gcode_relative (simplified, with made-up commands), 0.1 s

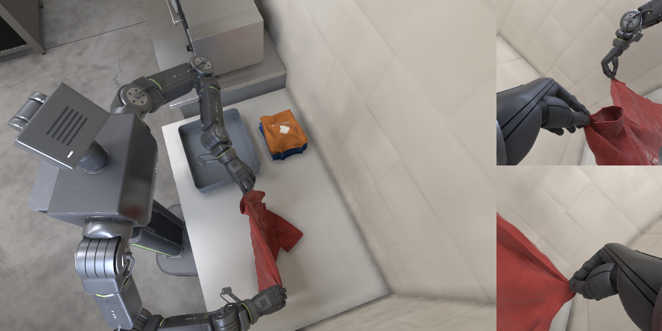R 488 -291 266, 43 20 -88, 80 38 47, 0, tips 13 37 104, 17 42 105, 3 41 107, -10 38 103, -23 40 92. L 392 6 345, 30 -42 -86, -50 69 -52, 0, tips 14 -38 105, 19 -45 106, 2 -39 106, -10 -38 102, -23 -40 91. Base. Camera 441 -277 1208, -4 40 -92, 100 -1 -5

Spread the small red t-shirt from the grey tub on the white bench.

T1 G91 G1 X7.1 Y2.2 Z8.8 A0.3 B-0.7 C0.1 S0.3
T2 G91 G1 X7.2 Y2.9 Z8.8
